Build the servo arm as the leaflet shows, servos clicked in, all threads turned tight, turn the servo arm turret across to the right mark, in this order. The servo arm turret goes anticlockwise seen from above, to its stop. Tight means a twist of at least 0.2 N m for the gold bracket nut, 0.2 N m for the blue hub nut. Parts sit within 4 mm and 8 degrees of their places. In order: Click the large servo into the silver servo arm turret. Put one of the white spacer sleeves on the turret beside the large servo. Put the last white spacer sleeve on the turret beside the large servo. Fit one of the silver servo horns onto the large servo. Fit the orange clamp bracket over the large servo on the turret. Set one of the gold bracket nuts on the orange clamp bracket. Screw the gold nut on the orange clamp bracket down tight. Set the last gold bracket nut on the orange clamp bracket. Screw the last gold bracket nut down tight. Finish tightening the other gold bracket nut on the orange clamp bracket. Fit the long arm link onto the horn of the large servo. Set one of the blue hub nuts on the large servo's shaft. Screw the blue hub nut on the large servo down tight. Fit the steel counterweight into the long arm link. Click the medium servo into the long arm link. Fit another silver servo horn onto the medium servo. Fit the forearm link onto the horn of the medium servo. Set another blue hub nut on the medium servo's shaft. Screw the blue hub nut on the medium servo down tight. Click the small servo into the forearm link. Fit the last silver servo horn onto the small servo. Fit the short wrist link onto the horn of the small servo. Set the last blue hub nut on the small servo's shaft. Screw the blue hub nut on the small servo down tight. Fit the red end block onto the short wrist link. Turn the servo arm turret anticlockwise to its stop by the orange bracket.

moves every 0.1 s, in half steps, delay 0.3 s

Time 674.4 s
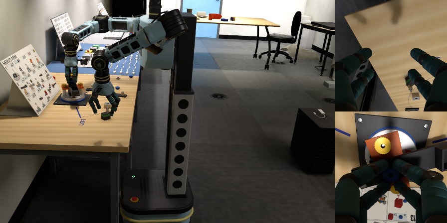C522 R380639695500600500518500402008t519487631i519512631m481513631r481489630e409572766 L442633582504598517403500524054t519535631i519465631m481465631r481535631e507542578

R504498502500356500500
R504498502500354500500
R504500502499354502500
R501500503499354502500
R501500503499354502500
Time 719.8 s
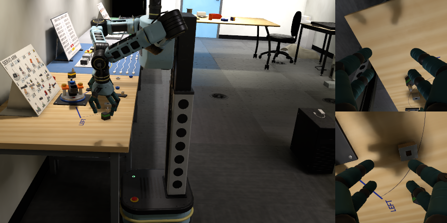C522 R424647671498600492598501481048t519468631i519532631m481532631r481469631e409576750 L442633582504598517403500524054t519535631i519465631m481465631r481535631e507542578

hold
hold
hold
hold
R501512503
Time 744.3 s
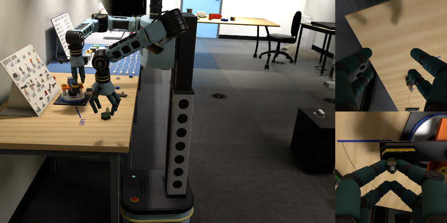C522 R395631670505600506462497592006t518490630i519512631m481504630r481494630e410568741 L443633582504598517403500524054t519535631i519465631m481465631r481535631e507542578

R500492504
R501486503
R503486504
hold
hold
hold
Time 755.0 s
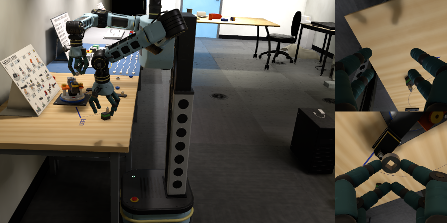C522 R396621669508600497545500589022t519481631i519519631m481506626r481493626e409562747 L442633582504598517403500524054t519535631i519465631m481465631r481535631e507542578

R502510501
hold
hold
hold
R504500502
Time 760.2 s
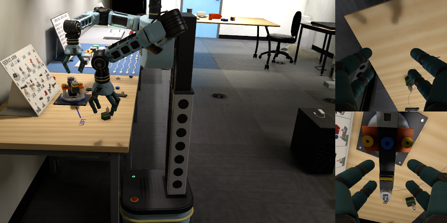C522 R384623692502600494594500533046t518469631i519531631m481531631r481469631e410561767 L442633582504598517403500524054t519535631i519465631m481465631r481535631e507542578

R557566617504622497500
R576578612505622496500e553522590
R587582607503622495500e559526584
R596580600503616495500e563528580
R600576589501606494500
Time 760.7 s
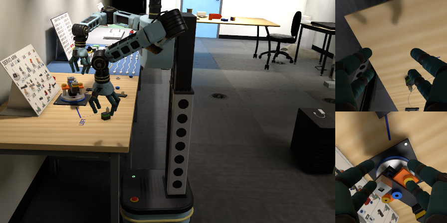C522 R388632718498600497585500447046t518469631i519531631m481531631r481469631e418563790 L442633582504598517403500524054t519535631i519465631m481465631r481535631e507542578

R591562572500588496500
R573548554500568496500
R545528534502542496500
R523514517
hold
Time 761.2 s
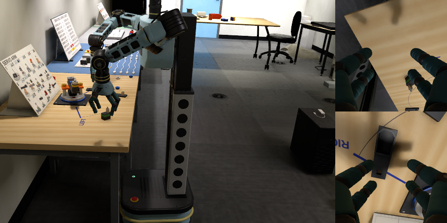C522 R406648738499600499522499402046t518469631i519531631m481531631r481469631e431569806 L442633582504598517403500524054t519535631i519465631m481465631r481535631e507542578

hold
hold
hold
R502520501
R503540499499500502500
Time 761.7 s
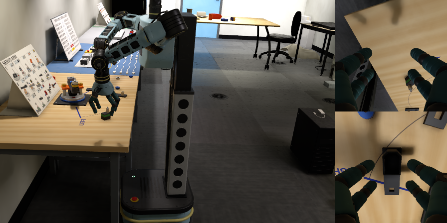C522 R412652742500600500504500400046t518469631i519531631m481531631r481469631e435571810 L442633582504598517403500524054t519535631i519465631m481465631r481535631e507542578

R501554498
R501554498499502502500
R502538501
hold
R502506501
hold
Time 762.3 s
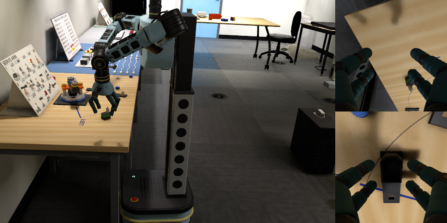C522 R412659741500600500503500400046t518469631i519531631m481531631r481469631e433573808 L442633582504598517403500524054t519535631i519465631m481465631r481535631e507542578

hold
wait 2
Rt500512500i500488500m500488500r500512500
hold
R500500500t500511500i500489500m500489500r500511500
Rt500505498i500491497m500492498r500508497
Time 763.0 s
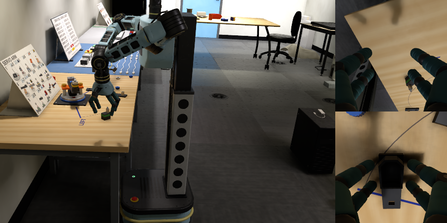C522 R412662741500600500503500400045t518469631i519531631m481531631r481469631e433574808 L442633582504598517403500524054t519535631i519465631m481465631r481535631e507542578

Rt500513495i500478491m500480492r500520492
Rt500520491i500468484m500469485r500530485
R502488501500498500500r500530486
R501468498500496500500e501482503
R498448492500478500500
R489440483500446500500
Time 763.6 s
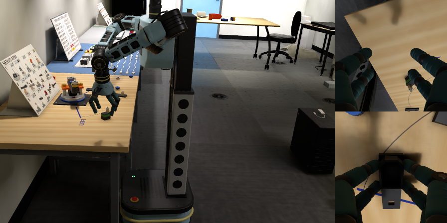C522 R411662741500600500503500400029t518478631i519523631m481522631r481478631e433574808 L442633582504598517403500524054t519535631i519465631m481465631r481535631e507542578

R483434473500412500500
R478430465500390500500
R475426462502380501500e470462468
R476426460502378501500e469460465
R475430459502376501500e472462469
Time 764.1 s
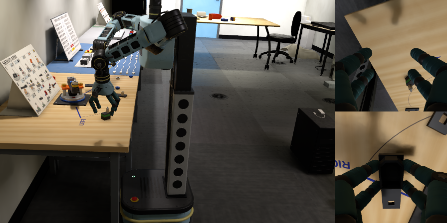C522 R410654739500600500520500402028t518478630i519522631m481522631r481478631e432570807 L442633582504598517403500524054t519535631i519465631m481465631r481535631e507542578

R476438457500376500500e473470467
R474448456500376500500e472476464
R474458456500376500500e471478461
R473466458500376500500
R473470458500376500500
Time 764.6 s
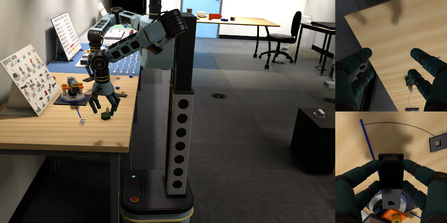C522 R405638730500600500591500458028t518478630i519522631m481522631r481478631e426563801 L442633582504598517403500524054t519535631i519465631m481465631r481535631e507542578

R473472458500376500500
R475474459500376500500
R475474459499374502500
R475474459499374502500
R475474459500376500500e479492459
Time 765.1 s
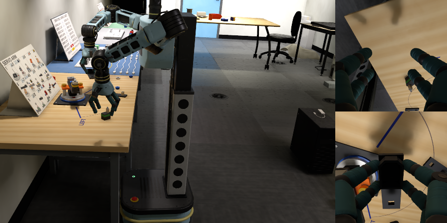C522 R399631721501600501591499543028t518478630i519522631m481522631r481478631e420560793 L442633582504598517403500524054t519535631i519465631m481465631r481535631e507542578

R475474459500376500500e480492457
R475474459500376500500e482492458
R475474459497376501500e484496459
R472472460497376501500
R474474461497376501500
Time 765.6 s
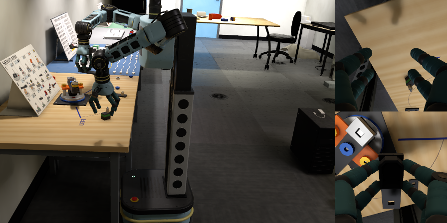C522 R393626712500600501524499597028t518478630i519522631m481522631r481478631e416559784 L442633582504598517403500524054t519535631i519465631m481465631r481535631e507542578

R474474461500376500500
R475474459500376500500
R475474459500376500500
R475474459499374502500
R476474460499378502500
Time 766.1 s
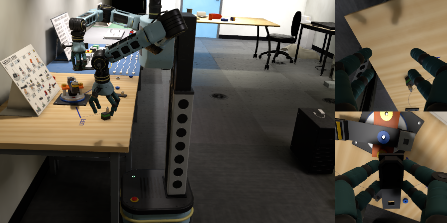C522 R387621704500600501441500581028t518478630i519522631m481522631r481478631e412559776 L442633582504598517403500524054t519535631i519465631m481465631r481535631e507542578

R475474462499382502500
R480478466500394500500
R483482473500412500500
R490486481500438500500
hold
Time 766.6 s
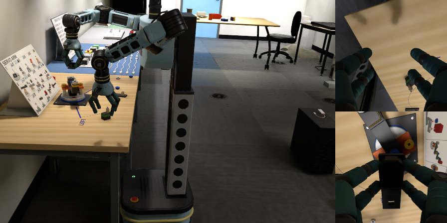C522 R382616696500600501401500515028t518478630i519522631m481522631r481478631e410559766 L442633582504598517403500524054t519535631i519465631m481465631r481535631e507542578

R499496497
hold
hold
hold
B498503500
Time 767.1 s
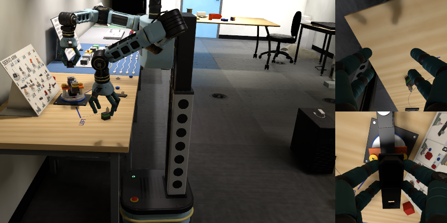C522 R379613691500600501406500465028t518478630i519522631m481522631r481478631e409559761 L442633582504598517403500524054t519535631i519465631m481465631r481535631e507542578

B492513501
B483526502
B475537503
B469544504
B467547504
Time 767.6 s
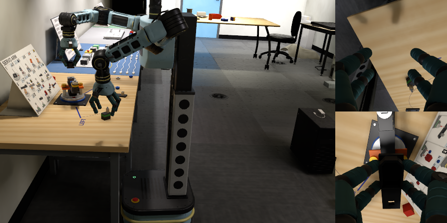C522 R381614688500600500406500465028t518478630i519522631m481522631r481478631e411559759 L444633580505599516403501524054t519535631i519465631m481465631r481535631e509542576

B469545504
B475538503
B483527502
B492513501
hold
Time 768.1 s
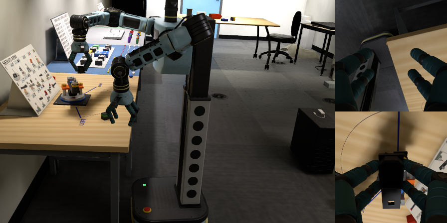C522 R399613666499600501407500464028t518478630i519522631m481522631r481478631e427559738 L463633558504598517403500523054t519535631i519465631m481465631r481535631e527542556

R497500510498500499500
hold
hold
hold
hold
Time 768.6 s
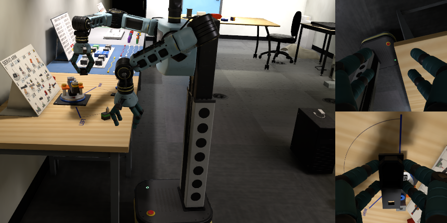C522 R403613661500600500407500464028t518478630i519522631m481522631r481478631e432560731 L468633553504599517403500523054t519535631i519465631m481465631r481535631e533542549

hold
hold
R491510491
R483520477
R474532463
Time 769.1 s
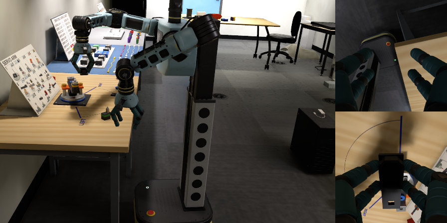C522 R403613660500600500407500464028t518478630i519522631m481522631r481478631e432559731 L468633552504598517403500522054t519535631i519465631m481465631r481535631e533542549

R469536460
R473534470
R481530481
R491518491
hold
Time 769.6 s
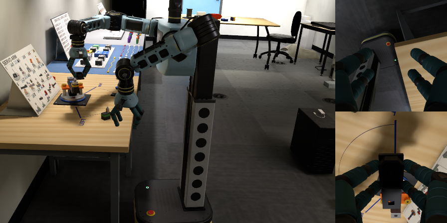C522 R399618654501600501407501464028t518478630i519522631m481522631r481478631e432562724 L468633552504598517403500523054t519535631i519465631m481465631r481535631e533542549

R502502501497498501500
hold
hold
hold
R502500501
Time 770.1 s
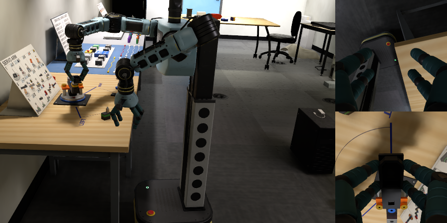C522 R397621652500600500407500463028t518478630i519522631m481522631r481478631e432564720 L468633552504598517403500523054t519535631i519465631m481465631r481535631e533542549

R503502499501502503500
R503512499
R504522502
R503526504500500500500
R503524504
R501516503
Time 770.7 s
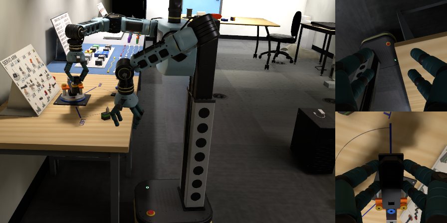C522 R397622652500600500407500463028t518478630i519522631m481522631r481478631e432564720 L468633552504598517403500523054t519535631i519465631m481465631r481535631e533542549

hold
hold
hold
Rt500514495i500476490m500477490r500523490
Rt500505499i500492498m500492498r500508498
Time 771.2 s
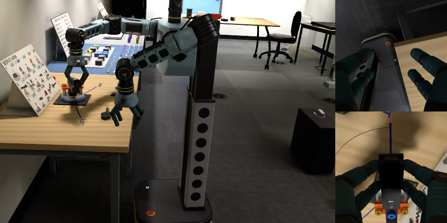C522 R397627652500600500407500463028t519478630i519522631m481522631r481478631e432566720 L468633552504598517403500523054t519535631i519465631m481465631r481535631e533542549

Rt500499500i500501500m500501500r500499500
Rt500497500i500503500m500503500r500497500
Rt500495500i500505500m500505500r500495500
Rt500494500i500506500m500506500r500493500
Rr500495500
hold
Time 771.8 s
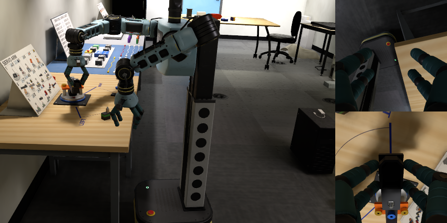C522 R397627652500600500407500463034t518475631i519525631m481525631r481475631e432566720 L468633552504598517403500523054t519535631i519465631m481465631r481535631e533542549

R504496502i500501500r500499500
R504488502
R503480504
R503472504
R503470504
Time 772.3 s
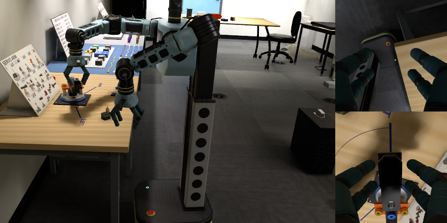C522 R397627652500600500407500463044t518470631i519530631m481530631r481470631e432566720 L468633552504598517403500523054t519535631i519465631m481465631r481535631e533542549

R502476501
hold
hold
hold
hold
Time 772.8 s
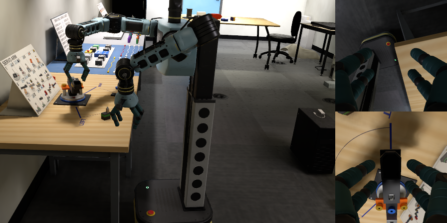C522 R397622652500600500407500463044t519470631i519530631m481530631r481470631e432564721 L468633552504598517403500523054t519535631i519465631m481465631r481535631e533542549

R507490517500502500500t500502500i500496499m500497500r500503500
R515482535500504500500t500509498i500486496m500486497r500514497
R526478569502508501500t500503500i500495499m500495499r500505499
R536484597502512501500t500510498i500485496m500485496r500515496
R543502621503516499500t500498502i500505502m500505502r500496502
R548520633503518499500t500497501m500506502r500494502
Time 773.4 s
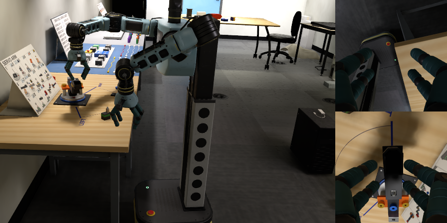C522 R398620654499600500406499465032t519475630i519523629m481523630r481476630e432563723 L468633552504598517403500523054t519535631i519465631m481465631r481535631e533542549

R551536637504520497500
R552544638504520497500
R552550638505522498500e550514616
R552552635505520498500
R551552637505520498500
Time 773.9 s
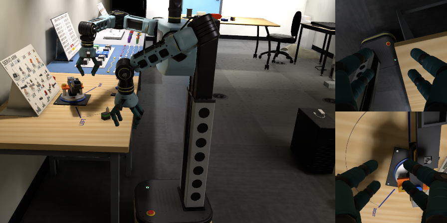C522 R407622679498600501403499476036t518474631i519526631m481526631r481474631e435563747 L468633552504598517403500523054t519535631i519465631m481465631r481535631e533542549

R552554635504520497500
R552554638504520497500
R552554638504520497500
R551554637504520497500
R552554635505520498500
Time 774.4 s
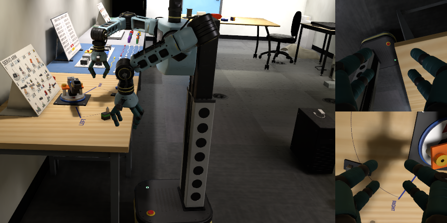C522 R416633706499600504401499489037t518473631i519527631m481526631r481473631e447567770 L468633552504598517403500523054t519535631i519465631m481465631r481535631e533542549

R552554635505520498500
R553552633504518500500
R548550629504518500500
R546548621504518500500
R539540603504516500500
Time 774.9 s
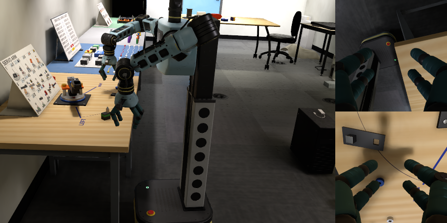C522 R426644733500600506400500503037t518473631i519527631m481526631r481473631e469571788 L468633552504598517403500523054t519535631i519465631m481465631r481535631e533542549

R529530580503512499500e568504510
R521518550
hold
hold
hold
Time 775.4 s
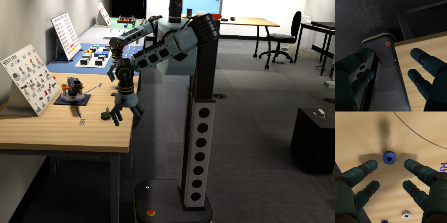C522 R434652755501600507401500514037t518473631i519527631m481526631r481473631e490572794 L468633553504598517403500523054t519535631i519465631m481465631r481535631e533542549

hold
hold
hold
R501500498
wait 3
R503518499
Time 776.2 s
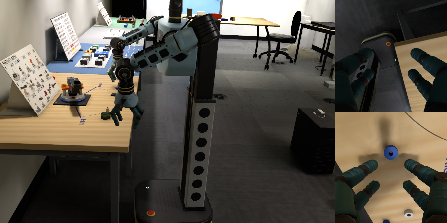C522 R435653757501600508401500515037t518473631i519527631m481526631r481473631e493573795 L468633553504598517403500523054t519535631i519465631m481465631r481535631e533542549

R503538499
R503554499502500501500
R501554498
R501538498
R503520499
hold
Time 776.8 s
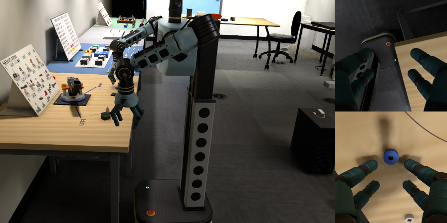C522 R435658756502600508401500515037t518473631i519527631m481526631r481473631e490573794 L468633552504598517403500523054t519535631i519465631m481465631r481535631e533542549

hold
hold
hold
Rt500511500i500488500m500488500r500512500
hold
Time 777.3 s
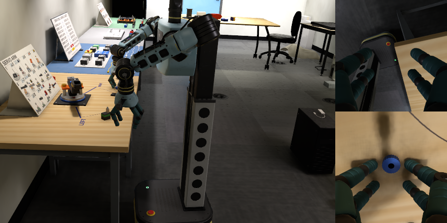C522 R435663756501600509401500515037t518473631i519527631m481526631r481473631e488574794 L468633553504598517403500523054t519535631i519465631m481465631r481535631e533542549

Rt500511500i500489500m500489500r500511500
Rt500502499i500495498m500496498r500505498
Rt500506497i500488495m500492496r500508496
Rt500509495i500483492m500488494r500512494
R501488498t500510496
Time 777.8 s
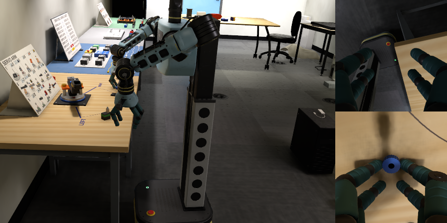C522 R435663756501600509401500515022t518482632i519520632m481515631r481485631e488574794 L468633552504598517403500523054t519535631i519465631m481465631r481535631e533542549

R498468492t500512496i500483494m500493497r500508497
R486452472500494500500
R469442440500488500500r500504499
R453440411500480500500
R442438389500478500500
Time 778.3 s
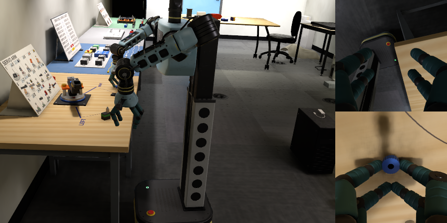C522 R434660756501600509401500515020t519482630i519518631m481507627r481494627e488573794 L468633553504598517403500523054t519535631i519465631m481465631r481535631e533542549

R436436379500476500500e381486455
R435434376498474499500e377478442
R435432376498474499500
R437432377497474501500
R438432375499474502500
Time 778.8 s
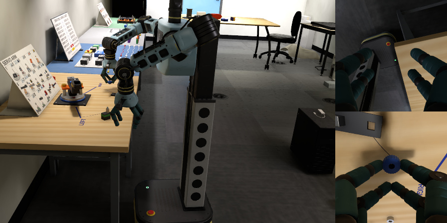C522 R425649739500600509400500503020t519483630i519519631m481507627r481494627e473573790 L468633552504598517403500523054t519535631i519465631m481465631r481535631e533542549

R436432374499474502500t500510497i500482493r500504498
R436432374499474502500
R436432374497474501500e423468394
R439434378497476501500
R441436383499476502500
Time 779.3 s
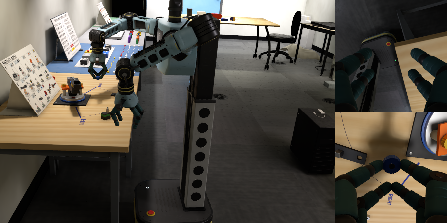C522 R410634711499600509402500482020t519483630i519519631m481507627r481494627e450568774 L468633552504598517403500523054t519535631i519465631m481465631r481535631e533542549

R447442396499478502500
R456452417499482502500
R470468443499488502500
R484482471
hold
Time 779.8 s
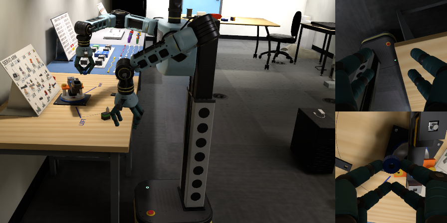C522 R399622688498600508405501468020t519482630i519519631m481507627r481494627e437562751 L468633552504598517403500523054t519535631i519465631m481465631r481535631e533542549

hold
hold
hold
hold
hold
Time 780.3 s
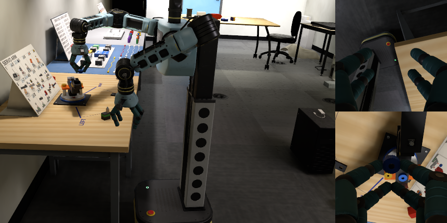C522 R395618681497600508407500463020t519482630i519519631m481507627r481494627e434561743 L468633552504598517403500523054t519535631i519465631m481465631r481535631e533542549

hold
R502500505
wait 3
R492504489
R483508477
R474512463
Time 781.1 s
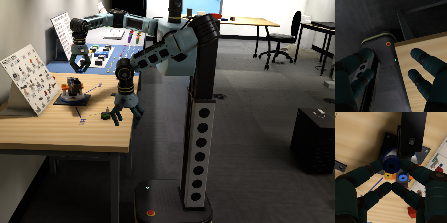C522 R395618681497600508407500463020t519482630i519519631m481507627r481494627e434561744 L468633552504598517403500523054t519535631i519465631m481465631r481535631e533542549

R472514460
R477516467
R485518478
hold
hold
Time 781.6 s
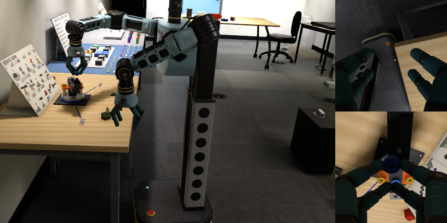C522 R391621675497600508407501463020t519482630i519519631m481507627r481494627e433562737 L468633552504598517403500523054t519535631i519465631m481465631r481535631e533542549

hold
hold
R502500501497498501500
R502502501
R502508501
R504512502
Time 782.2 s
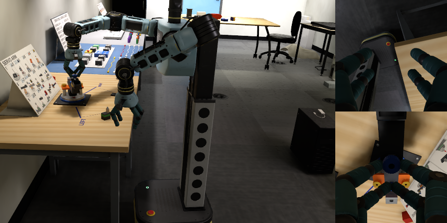C522 R389623673497600508407500463020t519482630i519519631m481507627r481494627e432563733 L468633552504598517403500523054t519535631i519465631m481465631r481535631e533542549

R504512502
hold
hold
hold
R505500503500528500500
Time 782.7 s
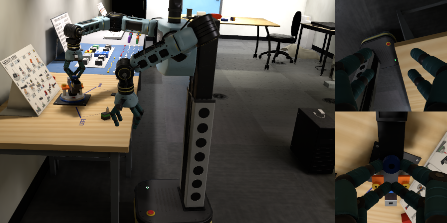C522 R389624673497600507408499462020t519482630i519519631m481507627r481494627e432564734 L468633552504598517403500523054t519535631i519465631m481465631r481535631e533542549

R510500503500560500500
R515500501500598500500
R520500502498624499500
R520500497498640499500
R519500494499646497500e500498496
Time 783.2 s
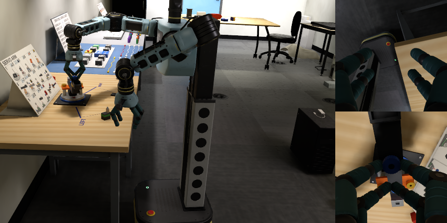C522 R390625673497600507404499474020t518482630i519519631m481507627r481494627e432564734 L468633552504598517403500523054t519535631i519465631m481465631r481535631e533542549

R519500490499648497500e500496496
R516500488499650497500e498498495
R511500483500650500500e501498498
R507500483498650499500e499496497
R503500481498650499500e499498497
